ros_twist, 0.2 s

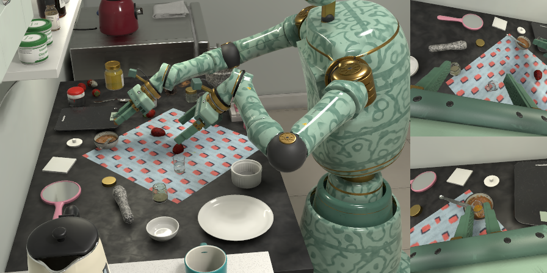R 763 -103 89, 80 24 -55, 29 -96 1, 20. L 562 171 187, 76 -10 -65, -13 -99 0, 101. Base. Camera 565 1678 1016, -4 -87 -49, -100 6 -3

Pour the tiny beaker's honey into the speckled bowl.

right_twist: {linear: {x: 0.003, y: 0.001, z: 0.001}, angular: {x: 0.04, y: 0.00, z: 0.02}}
right_gripper: {position: 0.015}
left_twist: {linear: {x: 0.000, y: 0.000, z: 0.000}, angular: {x: 0.00, y: 0.00, z: 0.00}}
left_gripper: {position: 0.101}
cmd_vel: {linear: {x: 0.000, y: 0.000}, angular: {z: 0.00}}
